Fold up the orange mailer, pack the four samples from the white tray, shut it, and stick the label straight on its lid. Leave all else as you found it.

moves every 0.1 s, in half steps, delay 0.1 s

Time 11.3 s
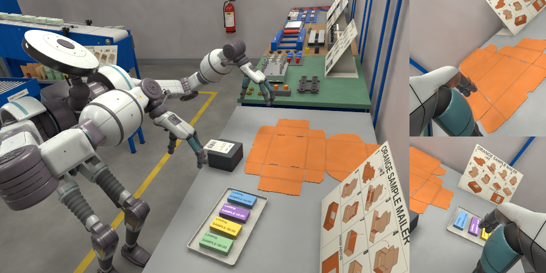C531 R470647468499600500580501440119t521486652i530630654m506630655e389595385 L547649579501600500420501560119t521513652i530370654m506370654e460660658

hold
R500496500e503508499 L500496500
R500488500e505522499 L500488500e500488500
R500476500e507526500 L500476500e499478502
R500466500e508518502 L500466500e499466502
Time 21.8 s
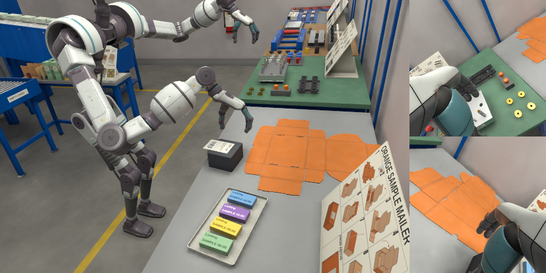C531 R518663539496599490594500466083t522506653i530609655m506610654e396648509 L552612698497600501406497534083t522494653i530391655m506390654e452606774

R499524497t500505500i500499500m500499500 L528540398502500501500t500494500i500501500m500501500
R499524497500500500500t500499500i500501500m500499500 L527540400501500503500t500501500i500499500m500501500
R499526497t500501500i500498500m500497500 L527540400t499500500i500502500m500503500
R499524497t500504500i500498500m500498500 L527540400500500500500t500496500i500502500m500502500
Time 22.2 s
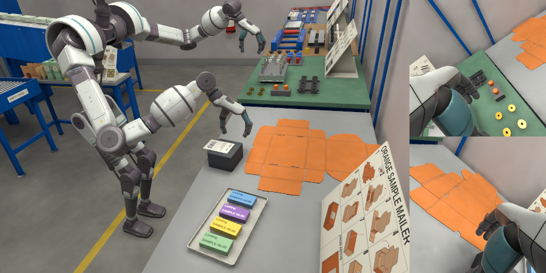C531 R518669538496599490594500466075t522510653i530606655m506605654e394650510 L558620676495600501406495534075t521490653i530394655m506395654e465616757

R498524496t500516499i500491499m500496499 L527540400502500501500t501484499i500508499m500504499
R498524496t500501500i500499500m500499500 L525538399t500499500i500501500m500501500
R498524496t500497500i501500500 L525540399502500501500t500503500i500501500
R496524495i500502500 L526540401i500498500
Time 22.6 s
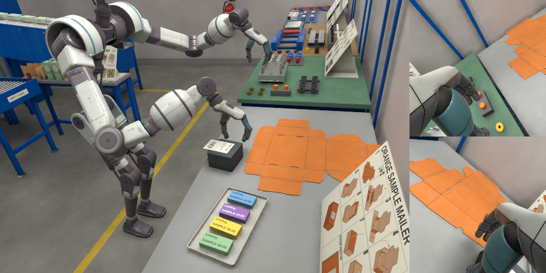C531 R517674537496599490594500466066t522516653i530602655m506603654e392652510 L564629654493600503406492534066t522484653i530398655m506397654e475623739

R495524492t500498500 L526540401500502500500t500502500
R494522490 L527540400499502502500
R494520490 L527540400501500503500
R494522490e486498492 L527542400
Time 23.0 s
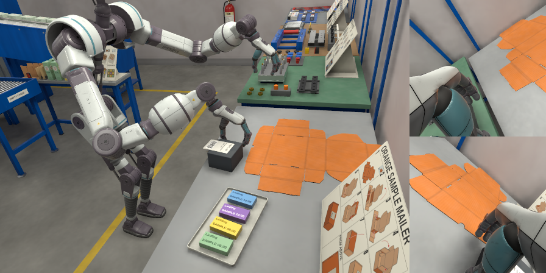C531 R516679535496599490594500466068t521514653i530602654m506603654e389653510 L569638632490599503407490535068t522486653i530397654m506397654e482627720

R495516492 L527542400
R499506497 L528540402500500500500
L528540402
L528542402500500500500
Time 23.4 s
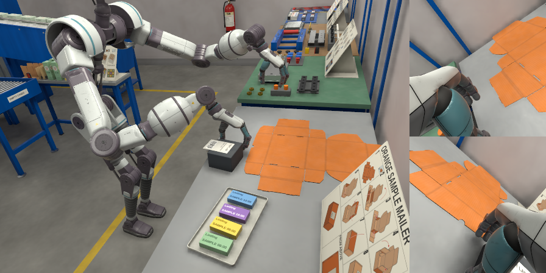C531 R516681534496599490594500466068t521514653i530602654m506603654e388652509 L575646610489599504407488534068t522486653i530397654m506397654e487628700

L529542403502500501500
L534544404e515484409
L541546411
L551550418498500499500
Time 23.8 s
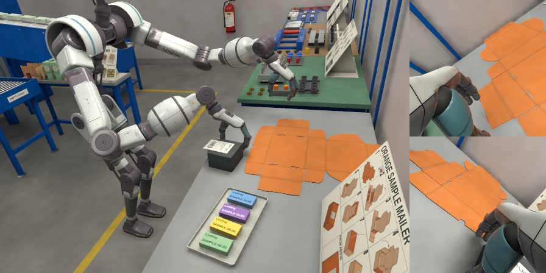C531 R516681534496599490594500466068t521514653i530602654m506603654e388652509 L582656589487599505407486534068t522486653i530397654m506397654e490624679

L563554433
L576554447
L569546466499498497500
L548530482
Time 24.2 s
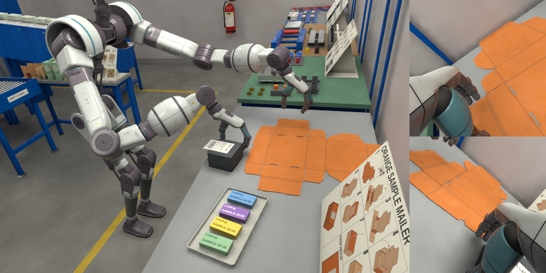C531 R516681534496599490594500466068t521514653i530602654m506603654e388652509 L596667577485599505407484534068t522486653i530397654m506397654e492614657

L536522491
L534520494
L535520493
L533520492
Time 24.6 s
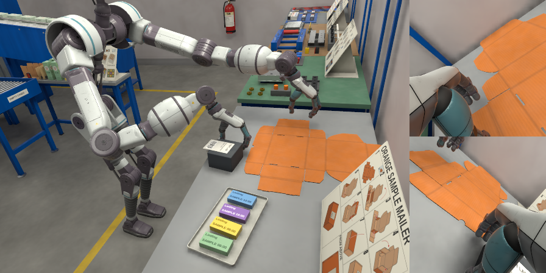C531 R516681535496599490594500466068t521514653i530602654m506603654e388652509 L603671575486599505407485534068t522486653i530397654m506397654e492604644

L521514496
hold
hold
hold
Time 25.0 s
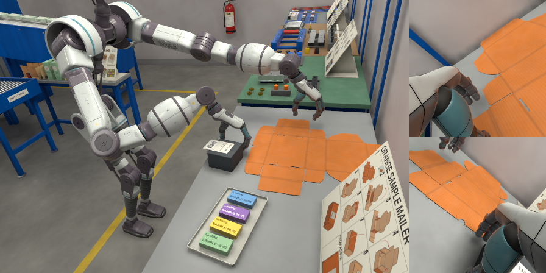C531 R516681534496599490594500466068t521514653i530602654m506603654e387652509 L606673574487599505407486534068t522486653i530397654m506397654e491598637

hold
hold
hold
L501500498
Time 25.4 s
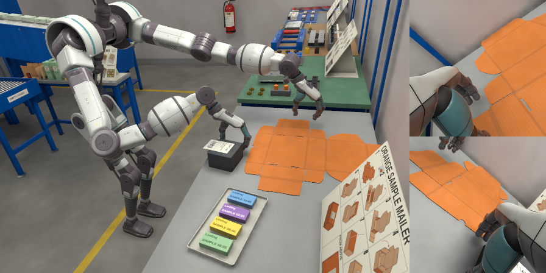C531 R516681534496599490594500466068t521514653i530602654m506603654e387652509 L606673574487599505407486534068t522486653i530397654m506397654e491598638

L503500499
hold
hold
hold
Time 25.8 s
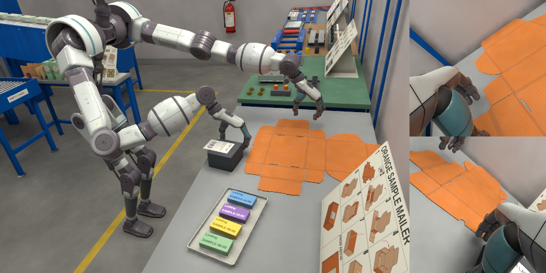C531 R516681534496599490594500466068t521514653i530602654m506603654e387652509 L606673574487599505407486534068t522486653i530397654m506397654e491595635

R496500495
R493500489
R492500486
R492500486
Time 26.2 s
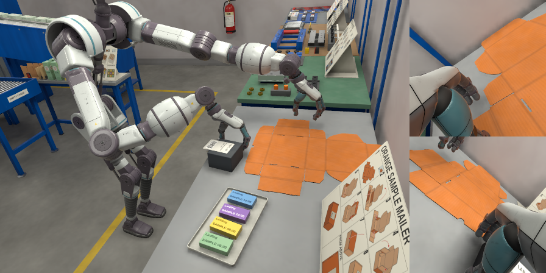C531 R515681533496599490594500466068t523514653i530602654m506603654e386652508 L606673574487599505407486534068t522486653i530397654m506397654e491595635

hold
R497502493t497499500
Rt496498500m499499500
Rt495498500
R502500497500498500500t494498500 L498502499
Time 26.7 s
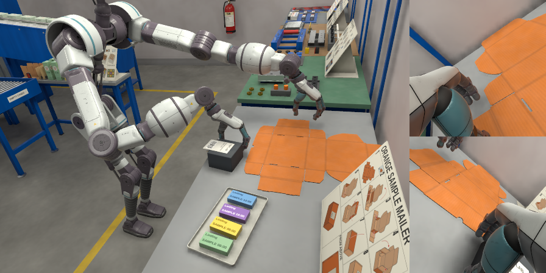C531 R514681533496599490594500466067t524515653i530602654m506603655e386652508 L606673574487599505407486534068t522486653i530397654m506397654e491595635

R530494508500488500500m499498500 L500506500
R563488519503476499500t494498499 L501510503
R587488505505462499500t498500499m500500499 L500510500
R598496484507452500500t502501500m500501500 L500518504
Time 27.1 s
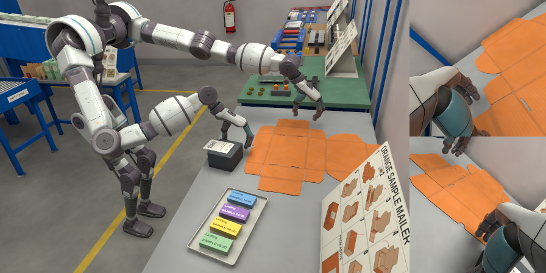C531 R523679535497600491598501478069t519512653i530602654m505602655e394649509 L606674574487599505407486534068t522486653i530397654m506397654e491594634

R604500473507448500500 L500516504
R605502476508448498500 L499512502
R605506483508448498500 L496514502
R603510487508450498500 L497514505
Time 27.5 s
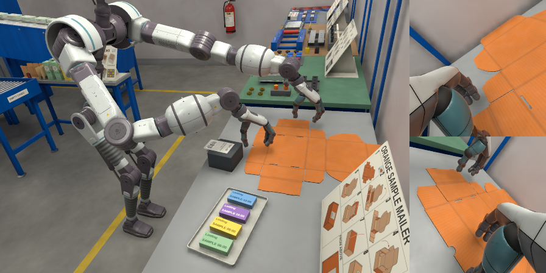C531 R545680530499600495599502516068t521514653i530602654m505603655e412638511 L606677575487599505407486534068t522486653i530397654m506397654e490595634

R593512492508458498500
R580512494507464497500 Le500492493
R567510498504470498500
R539502497501482498500
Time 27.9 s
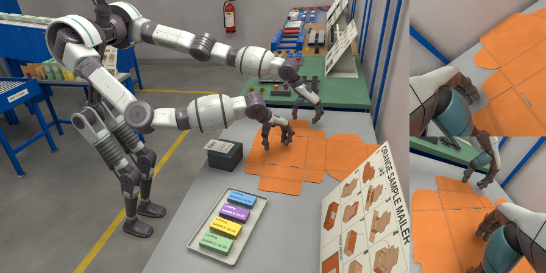C531 R564683528500600500589500546068t521514653i530602654m505603655e433625522 L606679575487599505407486534068t522486653i530397654m506397654e490595634

R512500500 L497502501
hold
hold
hold
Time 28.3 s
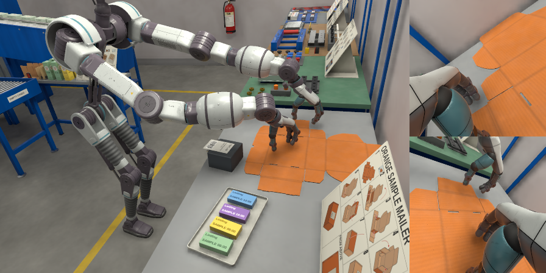C531 R567683528500600500586500550068t521514653i530602654m505603655e435623524 L606679575487599505407486534068t522486653i530397654m506397654e490595634

hold
R502502501
hold
hold
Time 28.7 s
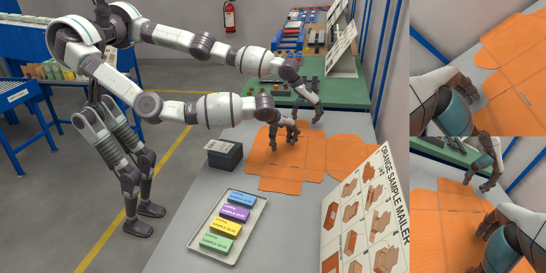C531 R568683528500600500587500550068t521514653i530602654m505603655e436624524 L606679575487599505407486534068t522486653i530397654m506397654e490595634

hold
R499500502
Re501518514
Re503526527 Le501500498
R501502503500500500500e505524531 Le499482483
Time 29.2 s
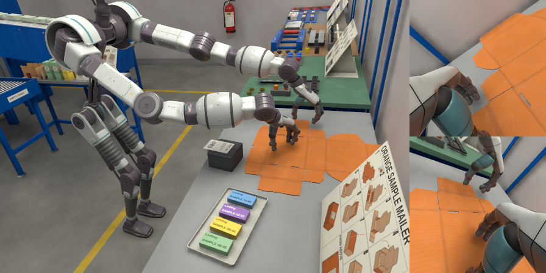C531 R567683528500600500587499550068t521514653i530602654m505603655e436627527 L605679575487599505407486534068t522486653i530397654m506397654e491600637

Re507516532 L503494499500500500500e496466475
R498502499e506516534
Re508516533
Re507514527 L499506502e500504500
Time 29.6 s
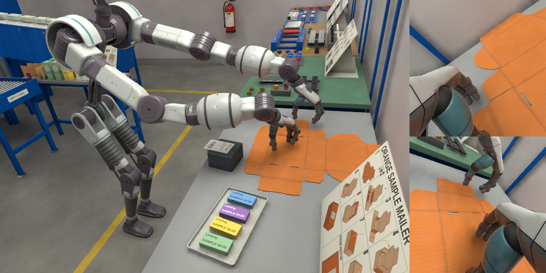C531 R567683528501600501587499550068t521514653i530602654m505603655e437630534 L606678575487599505407486534068t522486653i530397654m506397654e490596634

hold
hold
hold
hold
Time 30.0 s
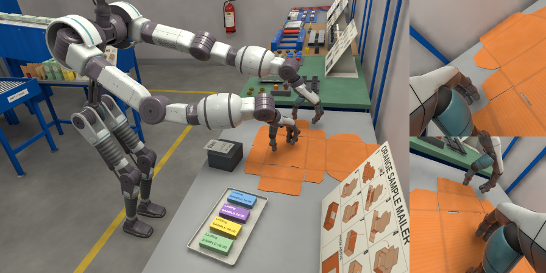C531 R568683529500600500587499550068t521514653i530602654m505603655e437631535 L606679575487599505407486534068t522486653i530397654m506397654e490595634

hold
R500506500 L502514501499500495500
R501514498 L499528502496500491500
R500520500 L493542508495500492500
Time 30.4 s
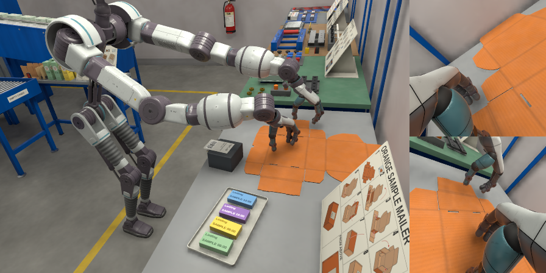C531 R567684528501600500587499550068t521514653i530602654m505603655e437631536 L606681575490599505407489534068t522486653i530397654m506397654e490606641

R502514501 L497530501
R499516497 L494526499499500497500
R498512496 L490516497
R498510499 L487516502
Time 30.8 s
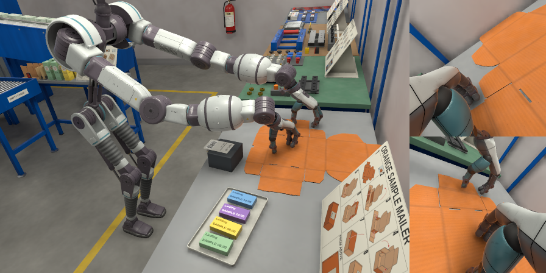C531 R568686528501600500587499550067t521515653i530602654m505603655e438631536 L605685575494600503406493534068t522486653i529397654m506397654e489612645

R499510506500496500500t500498500 L482516510
R497510512500492500500 L474516524501500505500i501503500
R491510523501486498500t501497500 L465516544504500509500i501504501
R488510532503480499500t503498500 L456514562505500515500i500505501m500501500
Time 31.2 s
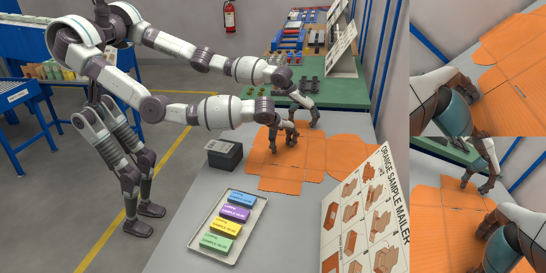C531 R567686530500600500584500554068t519514653i530602654m505602654e438631537 L601685578495600502406494534070t522486653i530395654m506396654e488622657

R485510537502476501500 L446514575506500517500
R484510542500474500500 L439514583505500515500i499506500
R481508544500472500500t502501501 L429516584505500512500m500502500
R476508544502470501500t501502501 L421518583i499505500
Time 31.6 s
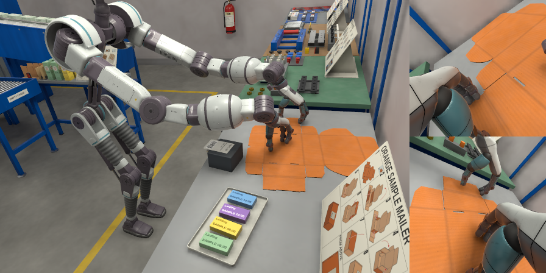C531 R563686538501600500573499568070t521512653i530602654m505602654e437633538 L589684593490599504407489534069t522486653i530397655m506397654e483635679

R473510542502470501500 L415518577i499505500
R471510541502470501500t501503500 L412518574m500499500
R470510538502470501500t501501500 L410518565
R471510534503472502500t500504500i500497500m500498500 L411518559
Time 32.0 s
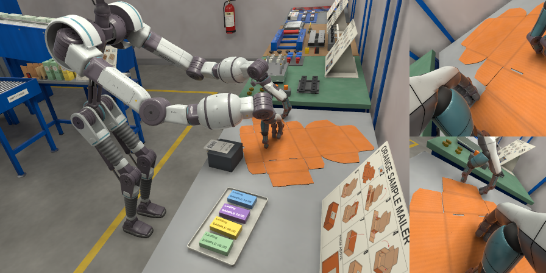C531 R557686547501600500556500583070t522512654i530602654m505602654e436635539 L571684608489599504407489534068t521486653i530398655m506398654e474646701

R470510531503474502500t500508500i500495500m500497500 L415516549i500504500
R470510527502474501500 L417516542
R472510523502478501500i500499500m500499500 L424516534
R476510521502482501500t500503500i500501500m500501500 L433516527
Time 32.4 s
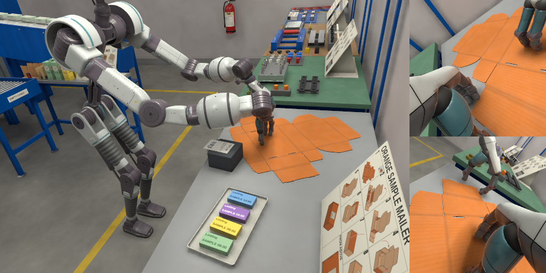C531 R551686553501600500539500592061t521517653i530597654m505600655e435638540 L554685618489599504407489534069t522486653i529397655m506397654e464651715

R479510516502484501500t501500500i500502500 L446516521
R485510510502488501500t501499500i500503500 L459516515
R492510505t501498500m500501500 L476516509
Li501506500
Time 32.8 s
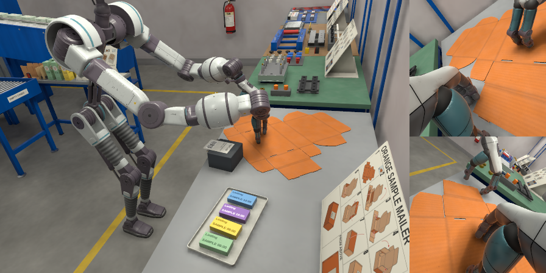C531 R547686556501600500530500595062t521518653i530599654m505601654e434639540 L544685622489599504407488534069t522486653i529397654m506397654e460653720

Rt501498500i500502500
hold
R499510502t501497500 L495516501503500507500i500507500
R494510506502496501500 L484514504503498507500
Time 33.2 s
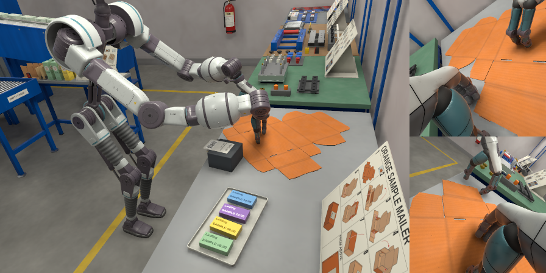C531 R547686556500600500530500595063t521517653i530601654m505601654e434639540 L544684622488599504407488533069t521486653i530397654m506397654e460653720

R489510510502494501500m500501500 L472510509503494507500
R485510514502492501500 L461510514503492507500
R483508518502490501500 L457510518504490505500
R482508519502488501500 L456510516504490505500e482506519
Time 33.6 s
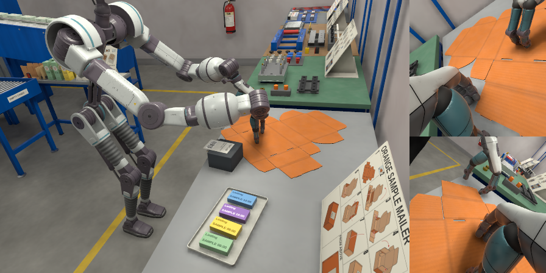C531 R545686558500600500525500597068t521513653i530601654m505601654e433640540 L538684624487599503405487529067t521486653i530400654m506397654e456655723

R484508516502490501500 L460508513501492505500i500503500m500501500
R489508510500494500500 L476510509501494505500i500502500
L491510504502498504500i500501500
hold
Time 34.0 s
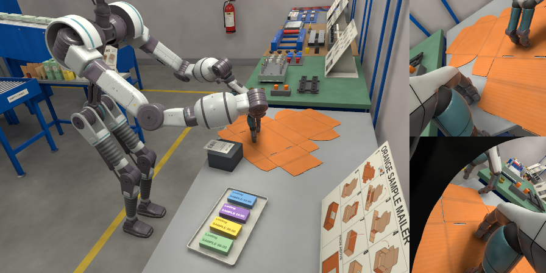C531 R542686561501600500520500598068t521513653i529601654m505601654e432641540 L532684626486599503404486523066t522486653i530401654m506398654e454655726

R500508500502500501500t500501500 Li500500501
R500506500m500501500 L499504502t500498500i500503500m500502500
R500488500t500495502i500507502m500507501 L495476504495510504500t500495500i500505500m500505500
R503466499502502501500t500486502i500515502m500517501e500488481 L493448508487522502500t500491500i500501500m500508500
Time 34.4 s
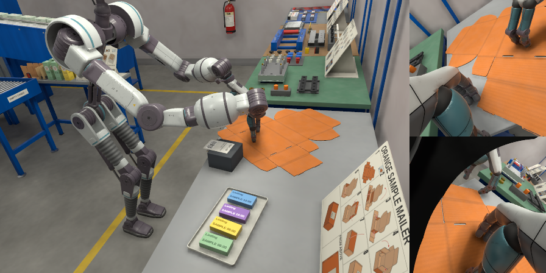C531 R542686561500600500520500598068t521513653i529602654m505602654e432641540 L531684626486599503404486524064t522485653i530402655m506399654e454655727

R512454491500512500500t501482501i500518501m500523500e499478469 L490448513477534500500t500490500i500498500m500505500
R520460482500524500500t500482498i500517498e501482475 L485470514469542501500t500496500m500505500
R528482477502534501500 L485486517467546501500t500497500m500504500
R533496471501538503500 L488492516465546500500i500504500m500501500
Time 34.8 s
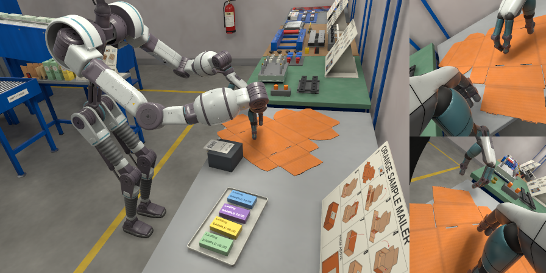C531 R545678558500600500531500595112t521492654i530624655m505626655e432638535 L528675628485598490414493551052t522477653i530402655m506407654e450650740

R537504469499538502500 L489496514465546500500t500489498i500510499m500502499
R537504469498538499500 L489496514466546498500t500499500i500502500m500501500
R534504469498540499500 L486496515464544497500i500502500
R533504468500540500500 L484498516463544496500t500499500i500502500e474510512
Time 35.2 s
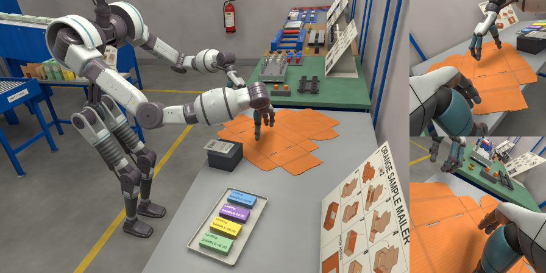C531 R553678552498600500557501582117t521489653i530627654m505627655e433637535 L526673630480594473437510577043t522472653i530407654m506409654e445647749

R534504469497538501500 L479502511462542494500t501489498i500509499m500503499e469524498
R536504470497538501500 L474506508460536488500t500502500i500502500m500501500e459536490
R536502470498538499500 L466510503457524479500m500500501
R533506471498540499500 L456516500456512472500
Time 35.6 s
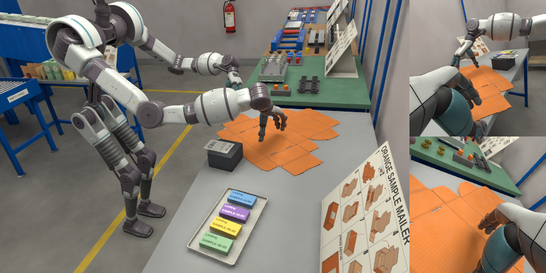C531 R561678545497600501578502562117t521489653i530627654m505627655e434636536 L521672632478586453463537585038t522470652i530412654m506410654e436654748

R533502471497540501500 L449520493463494469500m500499500
R533502471497538501500 L448522486466476468500i500499500
R535502472498538499500 L447526483470466468500
R536504470498538499500 L447528483472462469500
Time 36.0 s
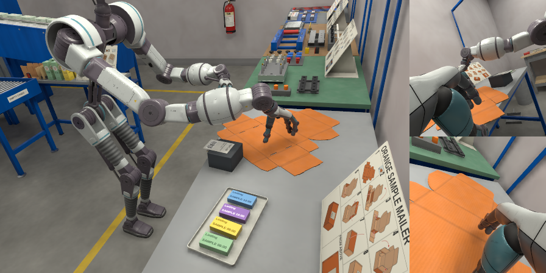C531 R568679539496600501593503537117t521489653i530627654m505627655e437634537 L511676629502572431469566568045t522475653i530410654m506409654e407668744

R534504469497538501500 L448528481473460468500e328560421
R534504469497540501500 L449530479473460468500e338544416
R535502472496538500500 L455530478473462470500e355534403
R531502474496534500500 L460530477475464471500e368530378
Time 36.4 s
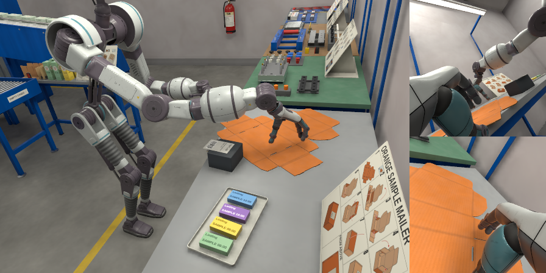C531 R576679532495600502600505508117t521489653i530627654m505627655e441629540 L502680625538553424471585544045t522475653i530409654m506409654e373678726

R532504473497534501500 L484538460481470477500e412528366
R535504472497538501500 L513546438485480482500e466526361
R538504471497540501500 L523536446492488490500
R538508471497538501500 L512520477
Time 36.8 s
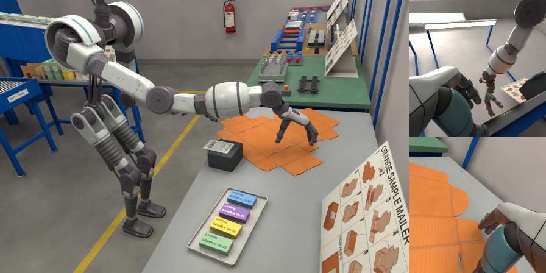C531 R583679526495600503598506481117t521489653i530627654m505627655e449619544 L501688615559534427479594527045t522475653i530409654m506409654e362684700

R525504482497526501500 L501506498
R509496496496512500500 L498498503500500500500
hold
hold
